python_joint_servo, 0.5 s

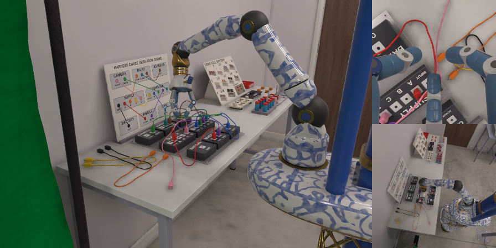R joints 1 33 -5 82 23 81 -39, 528 51 999, -21 36 -91, 89 45 -3, 31, tips 0 -24 146, 21 12 146, -20 12 147. Torso joints 509. Base. Camera -92 1018 1375, 49 -80 -34, -85 -52 0
arm.servo_j([0.021, 0.574, -0.081, 1.437, 0.396, 1.408, -0.673])
arm.gripper.move(0.031)
arm.move_thumb(0.000, -0.024, 0.146)
arm.move_index(0.021, 0.012, 0.146)
arm.move_middle(-0.020, 0.012, 0.147)
torso.move(0.509)
base.move(0.000, 0.000, 0.000)

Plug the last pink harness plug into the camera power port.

arm.servo_j([-0.055, 0.595, -0.102, 1.506, 0.560, 1.439, -0.199])
arm.move_thumb(0.000, -0.025, 0.147)
arm.move_index(0.021, 0.012, 0.147)
arm.move_middle(-0.021, 0.012, 0.147)
